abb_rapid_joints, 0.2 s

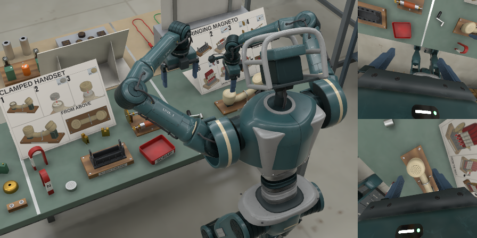R joints 119 18 -131 91 -59 62 158, 488 -102 132, 0 0 -100, 97 -24 0, 74. L joints 140 46 -109 108 -52 98 -121, 369 193 353, 0 0 -100, 0 -100 0, 110. Torso joints 411. Base. Camera -847 760 1459, 65 -30 -70, -43 -90 -1
T_ROB_R: MoveAbsJ [119.4,18.0,-131.4,90.8,-58.6,62.2,158.4], vmax, fine, tool0;
T_ROB_R: g_MoveTo 74.0;
T_ROB_L: MoveAbsJ [140.0,45.8,-108.7,107.7,-52.4,97.8,-121.2], vmax, fine, tool0;
T_ROB_L: g_MoveTo 110.0;
Set_torso [410.7];
Set_base [0.0,0.0,0.0];

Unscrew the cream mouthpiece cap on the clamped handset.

T_ROB_R: MoveAbsJ [116.5,16.8,-133.9,91.6,-60.7,57.5,164.0], vmax, fine, tool0;
Set_base [-0.1,0.0,0.0];
